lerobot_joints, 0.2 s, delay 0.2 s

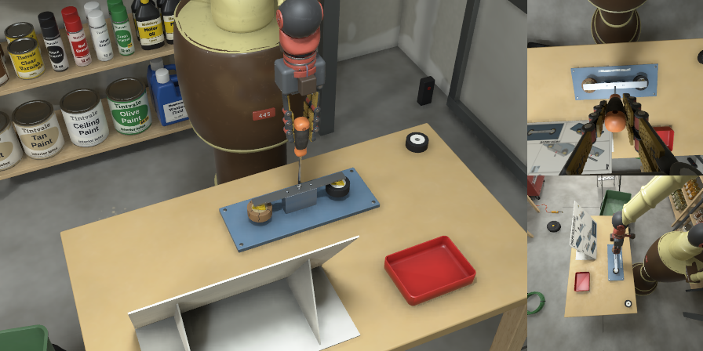R joints -1 0 37 108 0 35 -4, 475 8 252, 1 0 -100, -8 100 0, 30. Torso joints 384. Base. Camera 1492 -328 1166, -70 17 -70, 28 96 -4
{"j1.pos": -0.9, "j2.pos": -0.2, "j3.pos": 36.5, "j4.pos": 108.2, "j5.pos": 0.1, "j6.pos": 34.8, "j7.pos": -3.8, "grip.pos": 23, "t1.pos": 383.7, "forward.pos": 0.0, "left.pos": 0.0, "turn_left.pos": 0.0}

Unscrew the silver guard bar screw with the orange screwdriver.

{"j1.pos": -0.1, "j2.pos": -0.6, "j3.pos": 36.6, "j4.pos": 108.7, "j5.pos": 0.4, "j6.pos": 34.6, "j7.pos": 49.0, "grip.pos": 16, "t1.pos": 383.7, "forward.pos": 0.1, "left.pos": 0.1, "turn_left.pos": 0.0}
